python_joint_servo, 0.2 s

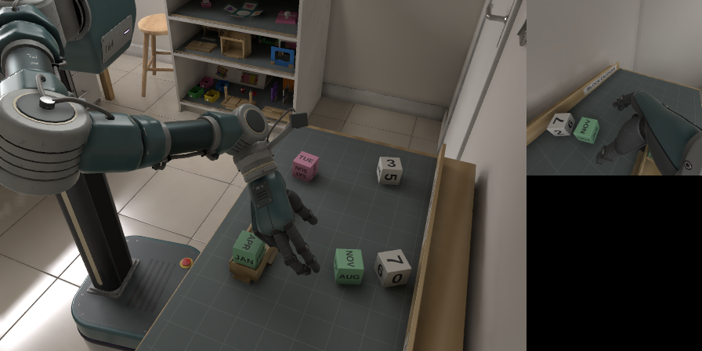R joints 89 56 -113 113 -150 87 -13, 579 -288 94, 61 6 -79, 10 -99 0, 92, tips 15 -7 125, 24 100 126, 6 100 125, -10 41 64, -22 40 58. Torso joints 716. Base. Camera 606 -775 658, -17 74 -66, 97 23 1
arm.servo_j([1.559, 0.979, -1.977, 1.971, -2.610, 1.513, -0.219])
arm.gripper.move(0.092)
arm.move_thumb(0.015, -0.007, 0.125)
arm.move_index(0.024, 0.100, 0.126)
arm.move_middle(0.006, 0.100, 0.125)
arm.move_ring(-0.010, 0.041, 0.064)
arm.move_little(-0.022, 0.040, 0.058)
torso.move(0.716)
base.move(0.000, 0.000, 0.000)

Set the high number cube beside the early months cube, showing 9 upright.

arm.servo_j([1.592, 0.892, -1.953, 1.744, -2.482, 1.331, -0.508])
arm.move_ring(-0.010, 0.041, 0.065)
